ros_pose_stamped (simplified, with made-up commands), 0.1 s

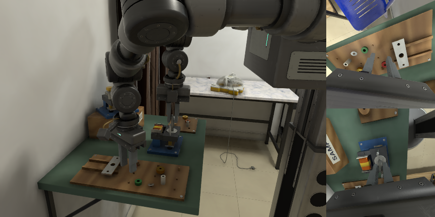R 403 38 112, 0 0 -100, -100 5 0, 14. L 517 237 45, 0 0 -100, 77 -64 0, 33. Base. Camera 365 804 435, 9 -93 -35, -99 -10 2
right_pose: {position: {x: 0.4032, y: 0.0379, z: 0.1124}, orientation: {x: -0.691, y: 0.723, z: -0.002, w: 0.000}}
right_gripper: {position: 0.0143}
left_pose: {position: {x: 0.5168, y: 0.2371, z: 0.0446}, orientation: {x: 0.906, y: 0.424, z: 0.000, w: 0.000}}
left_gripper: {position: 0.0325}
base: {forward: 0.0000, left: 0.0000, turn_left: 0.000}

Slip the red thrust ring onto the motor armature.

right_pose: {position: {x: 0.4029, y: 0.0375, z: 0.1157}, orientation: {x: -0.691, y: 0.723, z: -0.002, w: 0.000}}
left_pose: {position: {x: 0.5165, y: 0.2370, z: 0.0449}, orientation: {x: 0.906, y: 0.424, z: 0.000, w: 0.000}}
